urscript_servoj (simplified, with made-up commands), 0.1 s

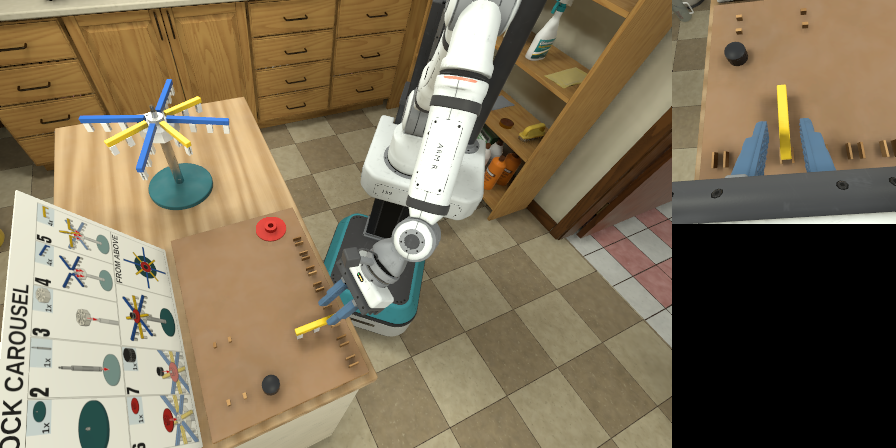R joints -3 26 117 -73 32 -65, 615 -87 966, 42 -49 -77, -76 -65 0, 30. Torso joints 494. Base. Camera 892 -51 1605, -60 -10 -80, -28 96 9
servoj([-0.0458, 0.4463, 2.0429, -1.2818, 0.5546, -1.1314])
rq_move(186)
set_torso([0.494])
set_base([0.000, 0.000, 0.0000])

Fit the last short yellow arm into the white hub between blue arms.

servoj([-0.0478, 0.4487, 2.0439, -1.2906, 0.5523, -1.1252])
